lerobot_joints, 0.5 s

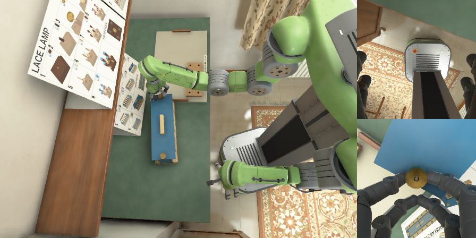R joints 22 10 53 54 114 155 71, 555 -383 153, 0 -1 -100, 94 35 0, 21, tips 18 -18 146, 18 19 146, -18 6 146, -18 -4 146. L joints -16 -56 95 81 104 165 -150, 374 119 178, 1 0 -100, 0 -100 0, 126, tips 18 74 147, 18 -74 147, -18 -74 147, -18 74 147. Torso joints 750. Base. Camera 514 168 1213, -2 -34 -94, -96 27 -8
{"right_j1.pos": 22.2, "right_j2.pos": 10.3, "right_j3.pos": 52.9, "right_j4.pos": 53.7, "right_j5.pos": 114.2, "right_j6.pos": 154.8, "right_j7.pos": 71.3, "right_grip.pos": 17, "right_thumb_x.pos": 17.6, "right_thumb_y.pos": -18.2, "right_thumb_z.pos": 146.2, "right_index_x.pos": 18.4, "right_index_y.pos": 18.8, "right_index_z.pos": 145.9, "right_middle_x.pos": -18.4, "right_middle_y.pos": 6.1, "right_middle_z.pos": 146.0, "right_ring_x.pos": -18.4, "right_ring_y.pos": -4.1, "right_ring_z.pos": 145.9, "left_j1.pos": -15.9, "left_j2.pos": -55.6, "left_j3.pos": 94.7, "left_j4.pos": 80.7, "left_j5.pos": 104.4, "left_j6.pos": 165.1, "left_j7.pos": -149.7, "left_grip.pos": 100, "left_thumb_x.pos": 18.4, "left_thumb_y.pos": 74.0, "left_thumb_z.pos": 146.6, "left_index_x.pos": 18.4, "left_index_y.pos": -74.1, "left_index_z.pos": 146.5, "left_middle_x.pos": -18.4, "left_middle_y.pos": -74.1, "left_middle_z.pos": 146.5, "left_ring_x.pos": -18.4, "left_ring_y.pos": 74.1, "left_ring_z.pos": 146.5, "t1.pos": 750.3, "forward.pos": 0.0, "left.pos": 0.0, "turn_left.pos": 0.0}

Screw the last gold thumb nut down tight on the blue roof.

{"right_j1.pos": 22.7, "right_j2.pos": 9.4, "right_j3.pos": 47.6, "right_j4.pos": 63.0, "right_j5.pos": 103.3, "right_j6.pos": 167.0, "right_j7.pos": 113.6, "right_grip.pos": 5, "right_thumb_x.pos": 18.1, "right_thumb_y.pos": -2.7, "right_thumb_z.pos": 140.1, "right_index_x.pos": 18.4, "right_index_y.pos": -2.4, "right_index_z.pos": 137.0, "right_middle_x.pos": -18.4, "right_middle_y.pos": -15.6, "right_middle_z.pos": 134.3, "right_ring_x.pos": -18.4, "right_ring_y.pos": 18.0, "right_ring_z.pos": 133.4, "left_j1.pos": -15.8, "left_j2.pos": -55.4, "left_j3.pos": 94.7, "left_j4.pos": 80.5, "left_j5.pos": 104.4, "left_j6.pos": 165.1, "left_j7.pos": -149.7, "left_grip.pos": 100, "left_thumb_x.pos": 18.4, "left_thumb_y.pos": 74.0, "left_thumb_z.pos": 146.6, "left_index_x.pos": 18.4, "left_index_y.pos": -74.1, "left_index_z.pos": 146.5, "left_middle_x.pos": -18.4, "left_middle_y.pos": -74.1, "left_middle_z.pos": 146.5, "left_ring_x.pos": -18.4, "left_ring_y.pos": 74.1, "left_ring_z.pos": 146.5, "t1.pos": 750.4, "forward.pos": 0.0, "left.pos": 0.1, "turn_left.pos": 0.0}
